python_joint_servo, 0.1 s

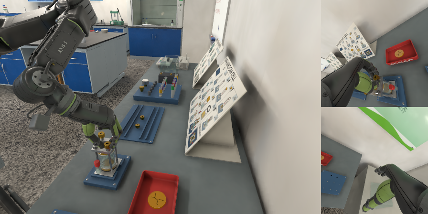R joints 117 37 -77 95 83 -98 56, 501 -150 423, 0 0 -100, 100 0 0, 96, tips 15 -12 123, 21 106 124, 4 106 125, -13 107 122, -28 104 102. L joints 113 37 -126 115 63 -88 119, 482 241 133, -1 14 -99, -75 -66 -8, 11, tips 15 -34 124, 24 -60 125, 6 -59 125, -9 -40 59, -21 -40 53. Torso joints 449. Base. Camera 787 -55 467, -38 79 -48, 90 44 1
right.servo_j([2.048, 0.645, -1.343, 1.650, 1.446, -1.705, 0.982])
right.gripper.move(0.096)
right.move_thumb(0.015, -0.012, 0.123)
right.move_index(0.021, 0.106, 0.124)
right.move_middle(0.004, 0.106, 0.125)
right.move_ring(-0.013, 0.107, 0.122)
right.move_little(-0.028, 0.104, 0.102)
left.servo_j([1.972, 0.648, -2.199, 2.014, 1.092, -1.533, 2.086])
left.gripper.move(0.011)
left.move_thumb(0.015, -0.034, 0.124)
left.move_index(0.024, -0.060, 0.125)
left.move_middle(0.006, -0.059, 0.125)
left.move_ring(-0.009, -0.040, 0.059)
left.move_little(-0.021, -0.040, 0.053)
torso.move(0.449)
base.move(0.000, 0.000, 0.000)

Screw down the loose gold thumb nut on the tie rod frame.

right.servo_j([2.049, 0.645, -1.343, 1.649, 1.447, -1.706, 0.981])
left.servo_j([1.974, 0.885, -2.191, 2.155, 0.841, -1.259, 1.647])
left.gripper.move(0.000)
left.move_thumb(0.016, -0.048, 0.119)
left.move_index(0.022, -0.051, 0.123)
left.move_middle(0.006, -0.053, 0.122)
left.move_ring(-0.010, -0.041, 0.058)
left.move_little(-0.021, -0.041, 0.052)
